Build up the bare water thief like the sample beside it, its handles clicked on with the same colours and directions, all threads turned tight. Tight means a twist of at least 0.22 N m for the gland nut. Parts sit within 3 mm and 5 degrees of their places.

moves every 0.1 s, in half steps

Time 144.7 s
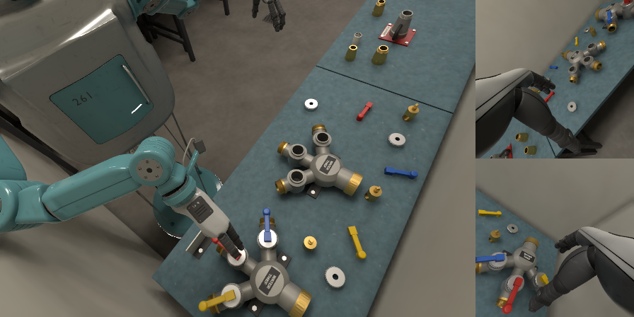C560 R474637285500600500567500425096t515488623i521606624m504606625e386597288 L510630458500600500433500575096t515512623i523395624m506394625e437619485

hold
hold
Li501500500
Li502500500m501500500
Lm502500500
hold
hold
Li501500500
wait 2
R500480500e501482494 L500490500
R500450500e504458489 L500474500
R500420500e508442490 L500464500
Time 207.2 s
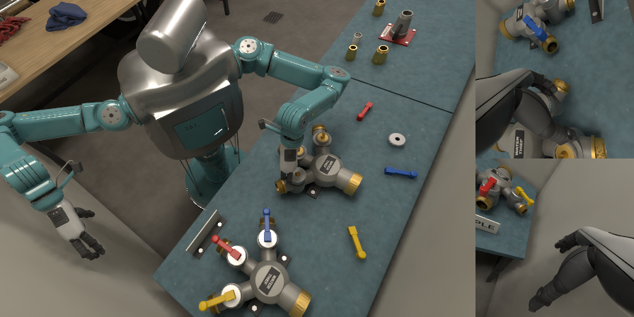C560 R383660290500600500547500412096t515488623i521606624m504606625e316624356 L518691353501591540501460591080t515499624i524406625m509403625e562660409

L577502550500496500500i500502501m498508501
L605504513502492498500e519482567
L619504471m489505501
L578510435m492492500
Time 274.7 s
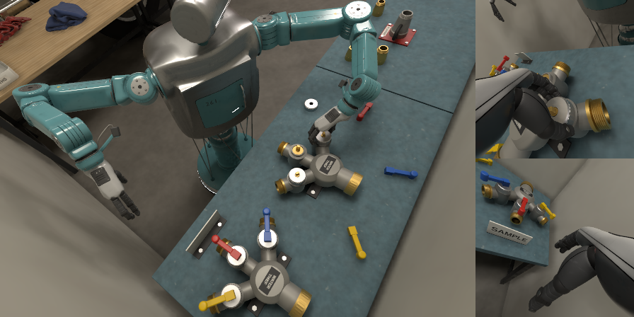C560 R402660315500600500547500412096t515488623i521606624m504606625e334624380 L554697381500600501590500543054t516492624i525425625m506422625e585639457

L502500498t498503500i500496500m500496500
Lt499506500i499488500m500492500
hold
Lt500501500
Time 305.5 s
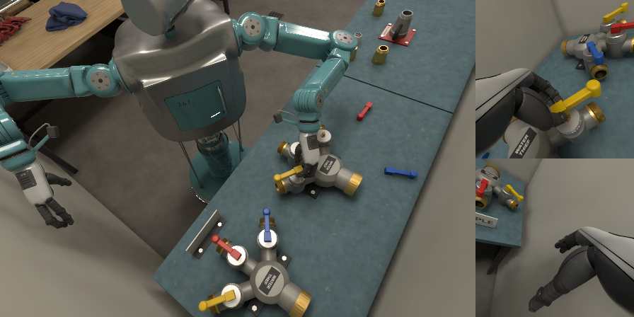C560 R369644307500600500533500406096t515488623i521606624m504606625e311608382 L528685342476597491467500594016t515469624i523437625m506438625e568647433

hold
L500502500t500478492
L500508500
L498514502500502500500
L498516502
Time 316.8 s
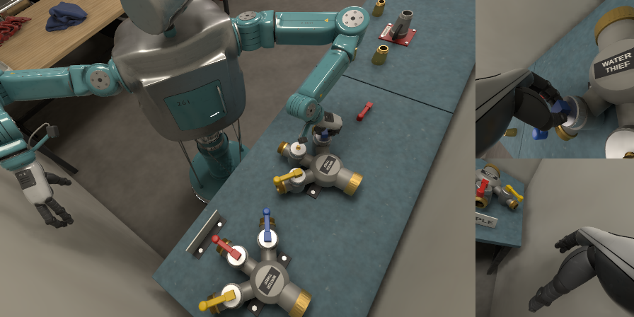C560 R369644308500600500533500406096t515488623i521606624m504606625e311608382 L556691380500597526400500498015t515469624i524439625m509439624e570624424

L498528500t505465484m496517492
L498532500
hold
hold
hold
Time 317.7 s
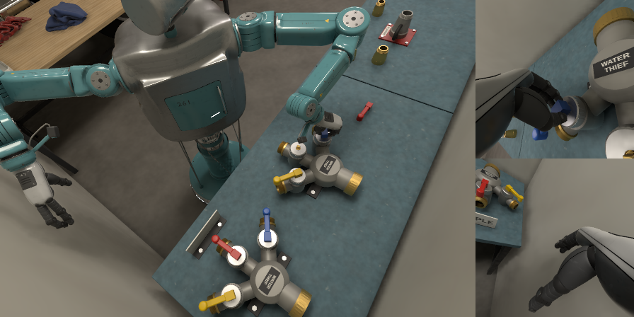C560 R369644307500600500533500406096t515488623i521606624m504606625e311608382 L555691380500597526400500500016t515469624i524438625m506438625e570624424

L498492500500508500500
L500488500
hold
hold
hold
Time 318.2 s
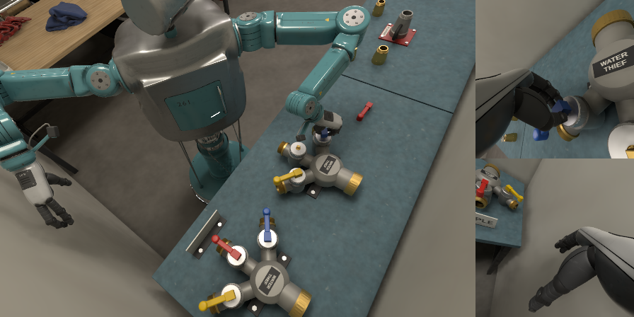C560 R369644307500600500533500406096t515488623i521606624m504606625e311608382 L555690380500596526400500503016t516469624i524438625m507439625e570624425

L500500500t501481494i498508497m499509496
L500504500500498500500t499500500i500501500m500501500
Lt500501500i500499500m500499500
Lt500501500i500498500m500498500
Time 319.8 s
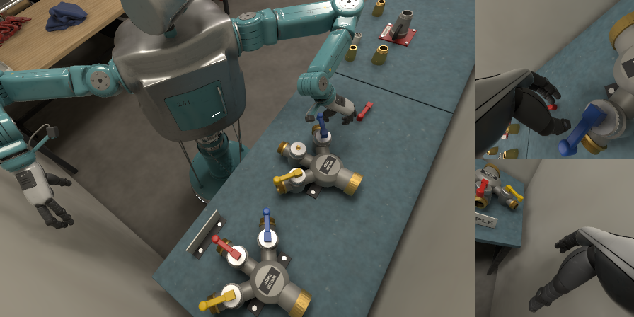C560 R369644307500600500533500406096t515488623i521606624m504606625e311608382 L565684388503598522401500513042t515482625i524425625m507425626e571625445

L602516590486536503500e443548702
L602524586488536503500e422552680
L603528585488536503500
L604532587487536505500
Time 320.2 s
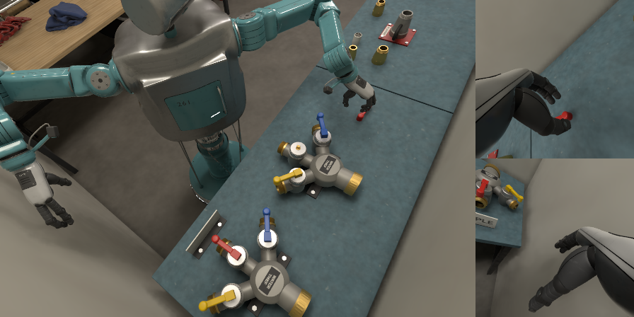C560 R369644307500600500533500406096t515488623i521606624m504606625e311608382 L587688405504599512408499538042t515482625i524425625m507425626e557635482

L604536587487534505500e428514580
L602544586487534505500e451502548
L596548579489532505500e475500524
L573546561493524504500
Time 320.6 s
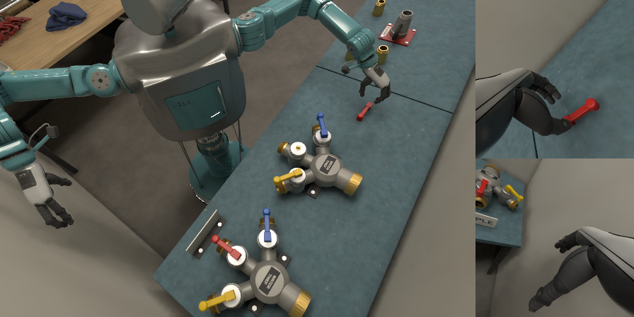C560 R369644307500600500533500406096t515488623i521606624m504606625e311608382 L607697422501600502420499559042t515482625i524425625m507425626e546636494

L547540536494514501500
L522526516
hold
L500500500
hold
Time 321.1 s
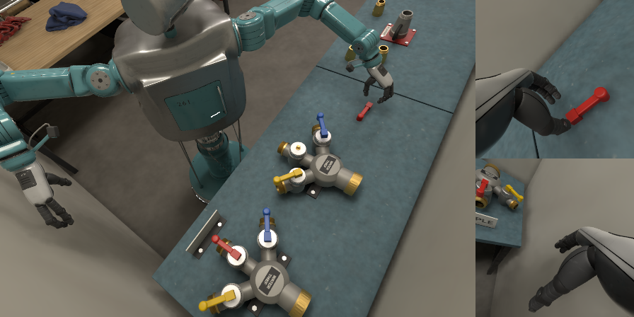C560 R369644307500600500533500406096t515488623i521606624m504606625e311608382 L614703427500600500423501564042t515482625i524425625m507425626e547636494

L500500500500502500500t500498500m500501500
L500512500t500493500i500505500m500506500
L498532500
L498546500i500505500m500506500
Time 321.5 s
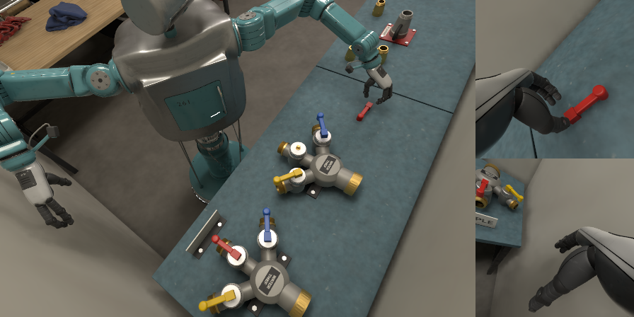C560 R369644307500600500533500406096t515488623i521606624m504606625e311608382 L614706427500600500424500565033t515477625i524428625m507429626e548636493

L500548500t500495500i500505500m500506500
L500542500t500496500i500505500m500506500
L498532500502500502500t500495500i500505500m500506500e505510493
L498520500t500495500i500505500m500506500
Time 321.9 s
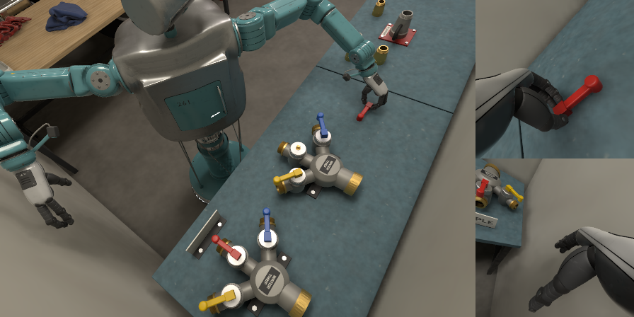C560 R369644307500600500533500406096t515488623i521606624m504606625e311608382 L613714427500600500424500565022t515472625i524434625m507436626e549638491

Lt500495500i500505500m500506500
Lt500501500i500505500m500500499
Lt500493498i499502499m500504498
Lt501484495i499506498m499508496
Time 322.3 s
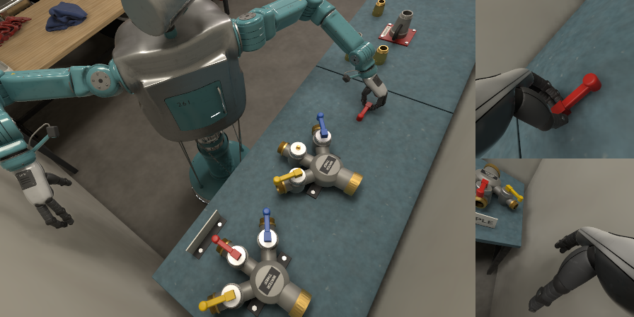C560 R369644307500600500533500406096t515488623i521606624m504606625e311608382 L613715427500600500424499565019t515472625i524438626m507438625e550638491

Lt502475491i498509496m499512495
Lt503475491i498510496m499512495
hold
Lt502477492i499511497
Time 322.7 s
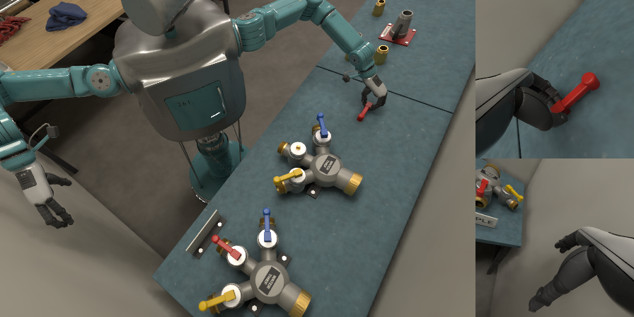C560 R369644307500600500533500406096t515488623i521606624m504606625e311608382 L613715427500600501424499565016t515469624i523437625m506438625e550638491

L500494500
L500468498
L495438495500504500500
L480410484498510500500e480482521
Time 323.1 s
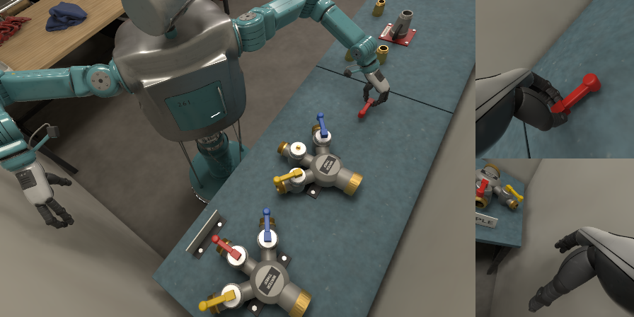C560 R369644307500600500533500406096t515488623i521606624m504606625e311608382 L612707427500600501425499567016t515469624i524438625m506438625e548636492

L461396472498518500500e478484521
L441400458500528500500e485484516
L424416445502536500500e490488510
L414432436500542500500
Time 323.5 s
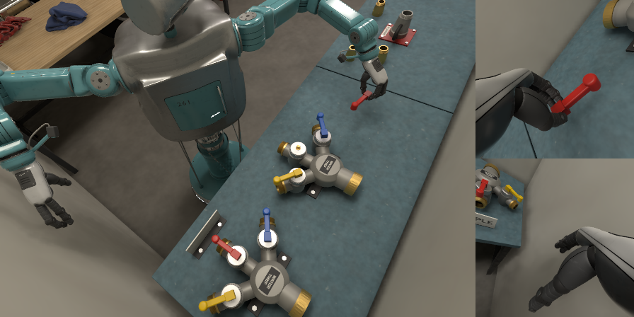C560 R369644307500600500533500406096t515488623i521606624m504606625e311608382 L602689419501600500438500578016t515469624i524438625m506438625e545633496

L405450433500544502500
L399460427498546502500e514496489
L397470427498548502500e522500479
L397478425498548502500e530498471
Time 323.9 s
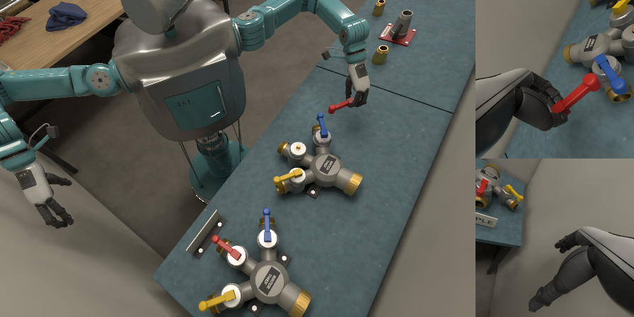C560 R369644307500600500533500406096t515488623i521606624m504606625e311608382 L578679402500600500471500596016t515469624i524438625m506438625e547632494

L397486425500548502500e538496461
L394492424500550500500e544494451
L395498425498550500500e548492440
L395504425498548502500e552488431
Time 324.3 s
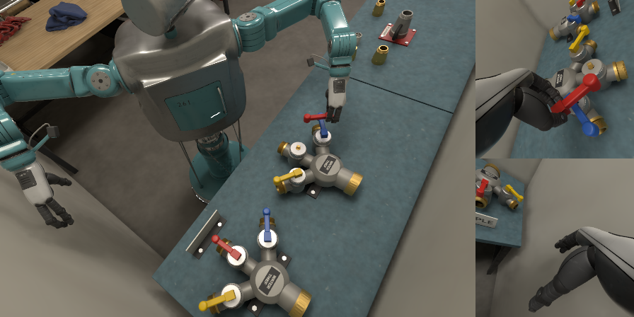C560 R369644307500600500533500406096t515488623i521606624m504606625e311608382 L556678387501600500507500600016t515469624i524438625m506438625e556630484

L395510425500548502500e556488413
L397516425500548502500e551488400
L404522431498546500500
L424530447498536500500
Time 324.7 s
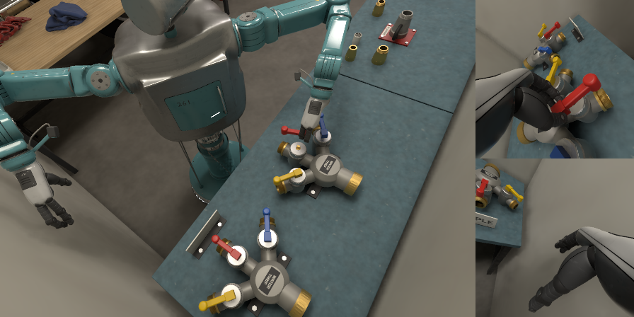C560 R369644307500600500533500406096t515488623i521606624m504606625e311608382 L538681373500600500536499593016t515469624i524438625m506438625e567628464

L449530466500522500500
L476518483500510502500
hold
hold
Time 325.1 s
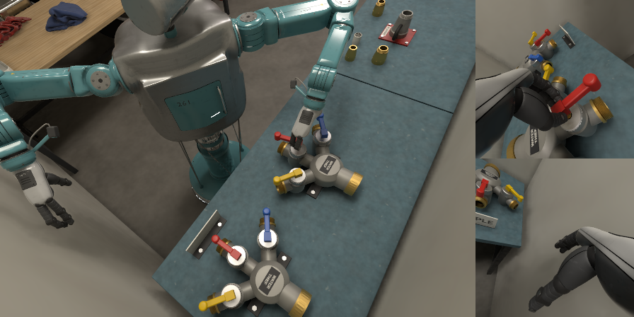C560 R369644307500600500533500406096t515488623i521606624m504606625e311608382 L531685369500600501546500589016t515469624i524438625m506438625e570627455

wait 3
L502498500
hold
hold
L502502500
L502508498
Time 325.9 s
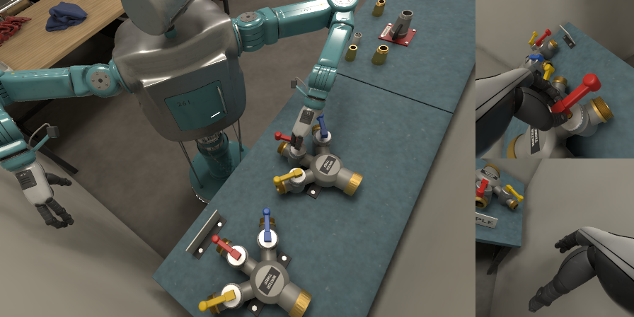C560 R369644307500600500533500406096t515488623i521606624m504606625e311608382 L531685369500600501546500589016t515469624i524438625m506438625e570627455

L503514497500502500500
L502516498
L500516500
L500518500
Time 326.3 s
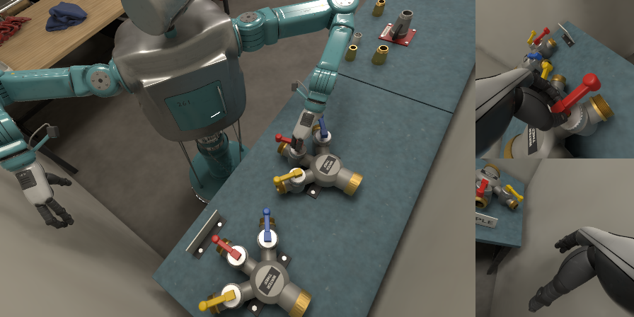C560 R369644307500600500533500406096t515488623i521606624m504606625e311608382 L531688368500600500546500589016t515469624i524438625m506438625e570628454

L500522502
L500514500
hold
hold
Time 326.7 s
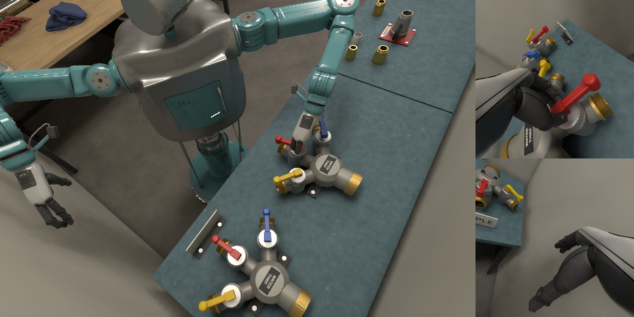C560 R369644307500600500533500406096t515488623i521606624m504606625e311608382 L531690368500600500546500589016t515469624i524438625m506438625e570628454

L500510502t504468487i497516494m499516493
L500518502t504466485i497517493m499517492
L500524502t504465484
L502528502
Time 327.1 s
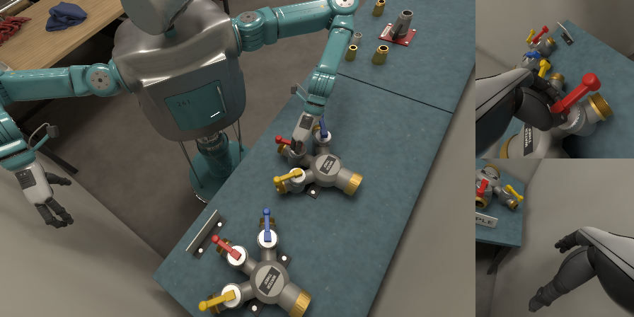C560 R369644308500600500533500406096t515488623i521606624m504606625e311608382 L531691368500600499546501589016t515469624i524439625m507439625e570628454

L502532502
L503534503
L503532503
hold
hold
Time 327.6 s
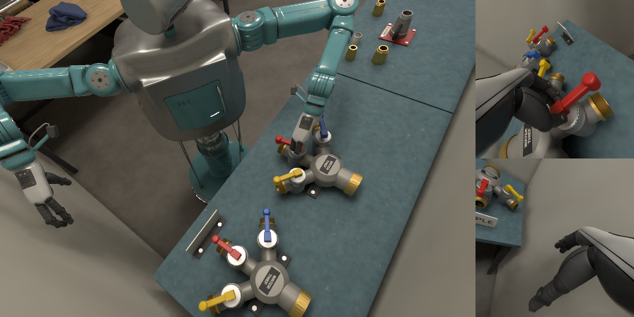C560 R369644308500600500533500406096t515488623i521606624m504606625e311608382 L531692368500600499546501589015t515470624i524440624m507440624e570628454

L503516503
L503504503
L503500503502510500500
L501498504500520500500
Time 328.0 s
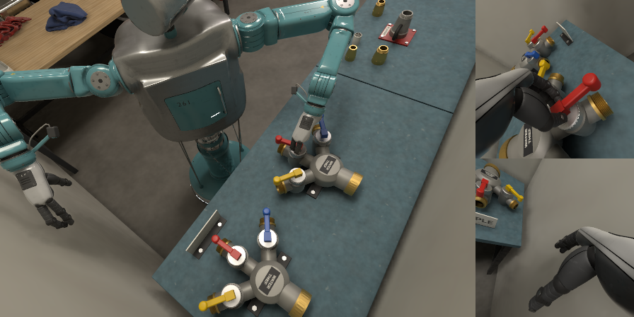C560 R369644307500600500533500406096t515488623i521606624m504606625e311608382 L531691368500600500548500587016t515470624i524439625m507439625e570628454

L500498502500524500500
L500496500500522500500
L502494500500514500500m498517492
L500490500500506500500
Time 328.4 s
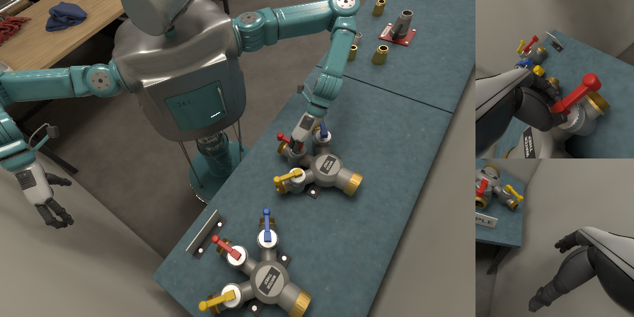C560 R369644307500600500533500406096t515488623i521606624m504606625e311608382 L531691368500600500561500580016t515470624i524439625m506439625e570628452

L500490500
hold
L502494500
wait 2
L502500500t502481494i499508497m501509496
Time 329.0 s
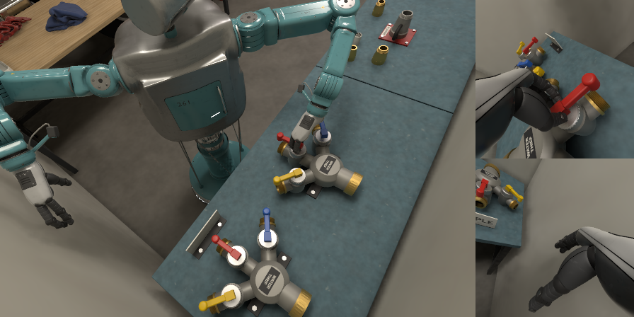C560 R369644307500600500533500406096t515488623i521606624m504606625e311608382 L531690368500600500561500579016t515469624i524438625m504439625e570628452

L502504500500498500500t500501500i500501500m500501500
Li500499500m500499500
Lt500501500i500499500m499498500
Lt500501500i500498500m499498500
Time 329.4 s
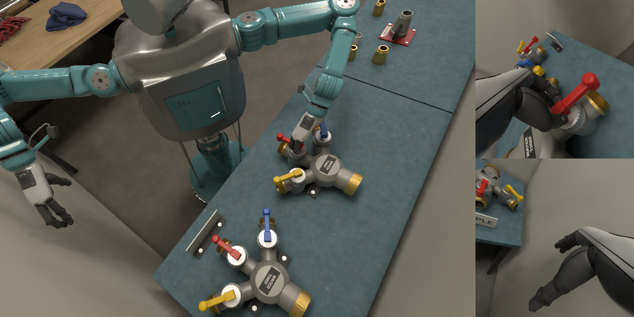C560 R369644307500600500533500406096t515488623i521606624m504606625e311608382 L532691368500600500561500580020t515472624i524436625m504437625e570628452

Lt500502500i500498500m499498500
Lt500507500i500492500m501492500
Lt500506500i500491500m502492500
Lt500504500i500494500m502494500
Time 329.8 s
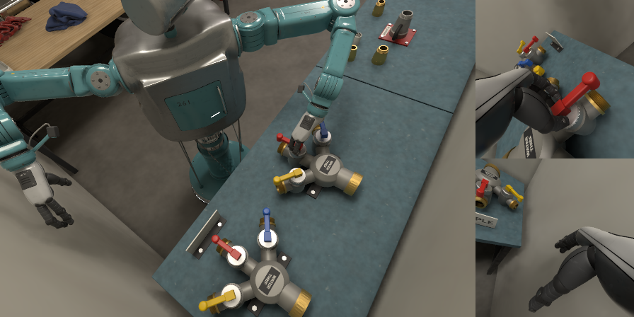C560 R369644307500600500533500406096t515488623i521606624m504606625e311608382 L532691368500600500561500580032t515477625i524429625m504430625e570628452

Li500499500m502498500
L500484500i500502500
L500458502
L511426512
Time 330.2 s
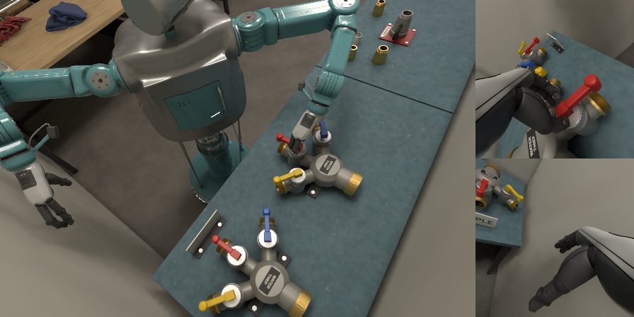C560 R369644307500600500533500406096t515488623i521606624m504606625e311608382 L532687368500600500561500580035t515478624i524429625m506428626e570628453

L527398527
L548392547
L568404563500500500500e479506570
Re500504498 L570430564e477514561
